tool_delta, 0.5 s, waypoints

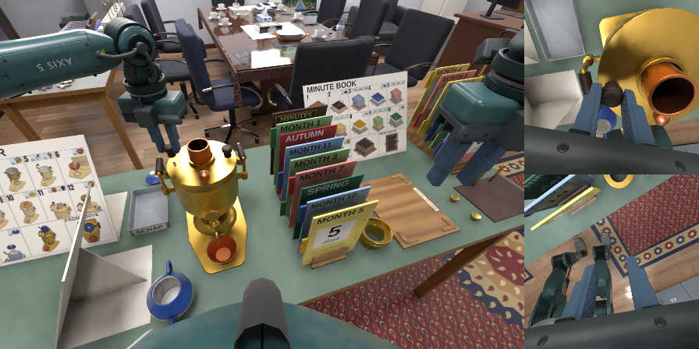R 260 229 230, 0 100 0, 100 0 1, 32. L -206 324 415, 1 100 0, 100 -1 -10, 23. Base. Head 0 45. Camera 610, 0 70 71, 100 0 0

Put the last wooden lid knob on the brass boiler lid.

R500500500500501501500 L504501504500500500477 B500500500 E501500
